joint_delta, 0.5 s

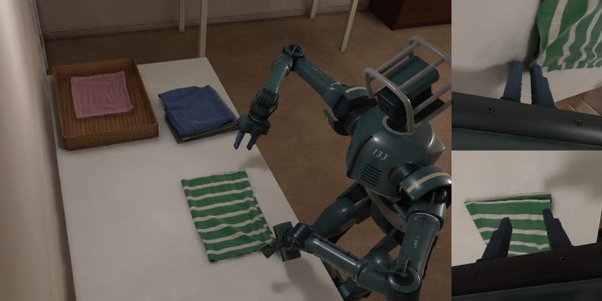R joints 117 76 -112 129 -96 78 -37, 404 -302 903, 31 0 -95, -95 0 -31, 45. L joints 83 47 -97 109 98 -53 57, 425 77 802, 0 -52 -85, 1 -85 52, 14. Torso joints 289. Base. Camera 1008 939 2097, -30 -69 -66, -94 34 7

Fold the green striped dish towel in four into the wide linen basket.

R496501497501495495501500 L577506488523496397546527 T503 B500500500
